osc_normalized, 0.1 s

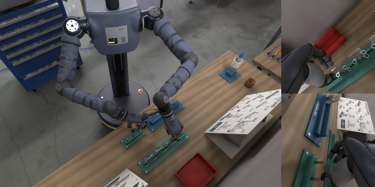R 602 28 62, 53 15 -84, -15 99 8, 7, tips 18 31 106, 18 62 108, 6 44 74, -10 41 66, -22 39 60. L 689 171 122, 2 10 -99, -94 -34 -6, 16, tips 15 -31 125, 24 -62 125, 6 -62 125, -10 -40 66, -21 -39 60. Camera 1023 -75 1051, -55 14 -82, 22 98 1

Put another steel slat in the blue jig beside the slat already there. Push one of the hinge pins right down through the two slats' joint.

[0.000, 0.000, 0.000, 0.000, 0.000, 0.000, 0.84, 0.000, 0.000, 0.000, 0.000, 0.000, 0.000, 0.000, 0.000, 0.000, 0.000, 0.000, 0.000, 0.000, 0.000, 0.000, 0.027, 0.003, -0.010, -0.038, -0.012, 0.044, 0.67, 0.000, 0.000, 0.000, 0.000, 0.000, 0.000, 0.000, 0.000, 0.000, 0.000, 0.000, 0.000, 0.000, 0.000, 0.000]
